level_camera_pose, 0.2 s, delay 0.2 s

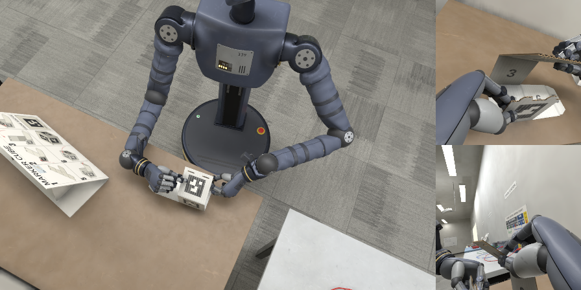R -76 1051 329, 96 23 -14, 7 -72 -69, 0, tips 17 39 124, 19 52 125, 6 45 63, -11 43 56, -22 42 51. L 15 1133 352, -77 54 34, 32 -13 94, 0, tips 15 -40 124, 24 -49 125, 7 -51 125, -10 -43 55, -22 -42 50. Base. Camera 1196, 3 91 40, 100 -4 0
R481763332596523486507428431000t500500500i500500500m500500500r500500500l500500500 L504783338423554534532487594000t500500500i500500500m500500500r500500500l500500500 B500500500

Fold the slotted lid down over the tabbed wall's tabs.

R482767335592530476516414452000t501518493i500486493r500499500l501499500 L504784337423554535532485594000t506462478i494520489m497520487l501500500
